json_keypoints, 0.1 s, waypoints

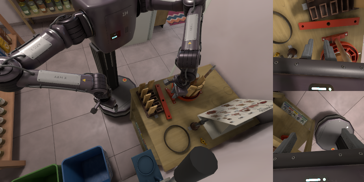R 335 -273 877, 0 0 -100, -89 -45 0, 110. L 557 57 972, 1 0 -100, -78 63 0, 25. Base. Camera 636 -368 1618, -32 36 -87, 67 74 6
{"right": {"points": [334.6, -273.5, 997.0, 392.8, -244.2, 877.1, 276.7, -302.7, 876.9]}, "left": {"points": [556.8, 56.6, 1091.9, 539.9, 71.2, 971.8, 575.0, 43.1, 971.9]}, "base": [0.0, 0.0, 0.000]}

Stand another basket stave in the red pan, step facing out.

{"right": {"points": [334.3, -273.9, 996.8, 392.6, -244.5, 877.0, 276.5, -303.0, 876.7]}, "left": {"points": [548.9, 24.9, 1087.6, 530.9, 37.8, 967.5, 568.2, 12.8, 967.6]}, "base": [0.2, 0.4, 0.000]}
